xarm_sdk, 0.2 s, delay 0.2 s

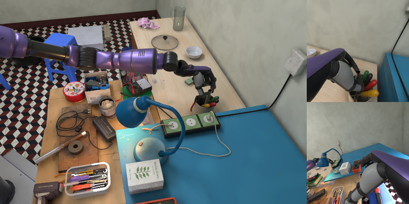R 749 -20 375, -28 77 -57, 91 41 10, 168, tips 26 -19 216, 37 182 218, 7 183 219, -22 184 213, -49 181 180. L 881 1069 144, 62 -12 -77, -19 -98 0, 5, tips 30 -59 195, 31 -102 199, 11 -79 110, -17 -75 98, -39 -74 89. Camera 1103 37 1142, -35 58 -74, 85 53 2
right.set_servo_cartesian([748.5, -20.4, 375.0, 169.6, -54.8, 122.6])
right.set_gripper_position(850)
right.move_thumb(26.2, -18.5, 216.2)
right.move_index(36.8, 182.4, 218.3)
right.move_middle(7.0, 183.1, 219.3)
right.move_ring(-21.9, 183.8, 212.8)
right.move_little(-49.1, 180.7, 180.0)
left.set_servo_cartesian([881.3, 1069.2, 144.0, 179.9, -39.4, -10.6])
left.set_gripper_position(26)
left.move_thumb(29.9, -59.2, 195.3)
left.move_index(30.6, -102.4, 198.5)
left.move_middle(11.3, -78.8, 109.9)
left.move_ring(-17.5, -75.1, 98.0)
left.move_little(-38.7, -73.5, 88.8)

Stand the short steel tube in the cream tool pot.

right.move_thumb(26.1, -18.5, 216.2)
left.set_servo_cartesian([881.2, 1069.4, 143.8, 179.9, -39.4, -10.6])
left.set_gripper_position(70)
left.move_thumb(29.8, -52.7, 195.5)
left.move_index(29.5, -110.0, 197.6)
left.move_middle(11.3, -77.8, 113.9)
left.move_ring(-17.5, -74.1, 101.0)
left.move_little(-38.7, -72.5, 91.8)
